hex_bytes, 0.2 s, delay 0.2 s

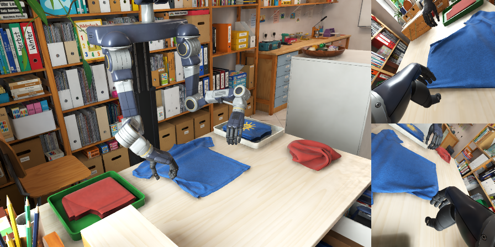R -116 616 963, 3 100 1, 95 -3 31, 36, tips 15 21 124, 21 72 125, 4 72 125, -13 73 121, -28 75 109. L 195 616 1252, -2 100 -3, 40 3 91, 36, tips 15 -21 124, 21 -72 125, 4 -72 125, -13 -73 122, -28 -75 109. Base. Camera 717, -2 38 92, 100 5 0

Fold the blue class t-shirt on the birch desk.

78F92084A8098098129F880080080080080080080080080080080080080080080073B74C83E8008008009F0800800800800800800800800800800800800800800800800800800
